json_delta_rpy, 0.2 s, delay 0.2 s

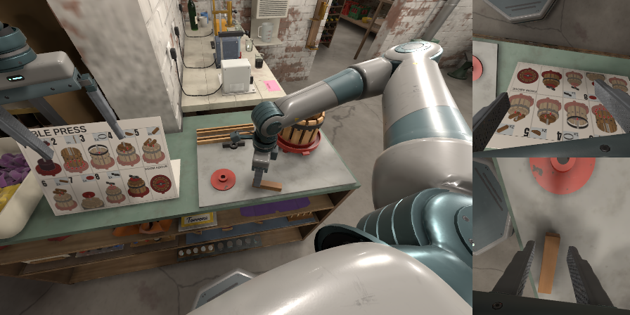R 416 -266 70, 0 0 -100, 79 -61 0, 49. L 520 143 334, 0 0 -100, 0 100 0, 128. Base. Camera 125 -35 610, 58 -28 -76, -44 -90 0

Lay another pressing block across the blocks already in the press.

{"right": {"position": {"x": 0.5, "y": -0.4, "z": -13.5}}}
